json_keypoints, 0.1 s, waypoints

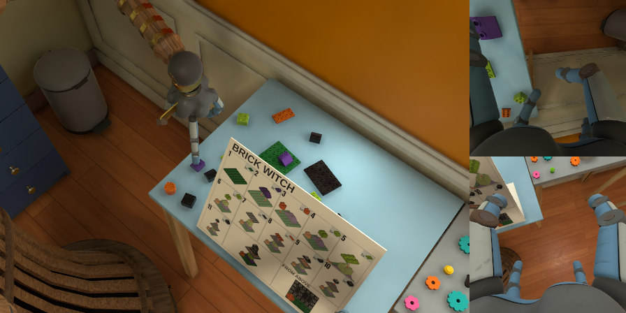R 645 -416 237, 49 9 -87, -36 -89 -29, 195, tips 0 -110 179, 109 0 179, 0 109 179, -109 0 179. L 511 350 72, 5 23 -97, -98 20 0, 52, tips 0 36 179, 146 0 158, 0 -36 179, -146 0 158. Base. Camera 460 -470 1198, 10 50 -86, 97 -22 -2
{"right": {"points": [586.9, -427.2, 341.1, 683.5, -320.5, 268.4, 606.9, -511.7, 205.3], "thumb": [0.0, -109.6, 178.9], "index": [109.4, 0.0, 179.0], "middle": [0.0, 109.4, 179.0], "ring": [-109.4, 0.0, 179.0]}, "left": {"points": [504.9, 321.9, 188.3, 475.4, 357.2, 71.8, 546.0, 342.6, 71.8], "thumb": [0.0, 35.9, 179.0], "index": [145.7, 0.2, 157.9], "middle": [0.0, -35.8, 178.8], "ring": [-145.6, 0.0, 157.6]}, "base": [0.0, 0.0, 0.000]}

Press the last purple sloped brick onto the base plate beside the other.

{"right": {"points": [587.6, -427.8, 340.4, 684.3, -321.1, 267.8, 607.6, -512.1, 204.4]}, "left": {"points": [507.1, 320.8, 166.5, 476.2, 356.1, 50.1, 548.2, 342.3, 49.9], "thumb": [0.0, 36.3, 178.6], "index": [144.7, 0.2, 157.9], "middle": [0.0, -36.3, 178.7], "ring": [-145.4, 0.0, 157.9]}, "base": [0.0, -0.5, 0.000]}
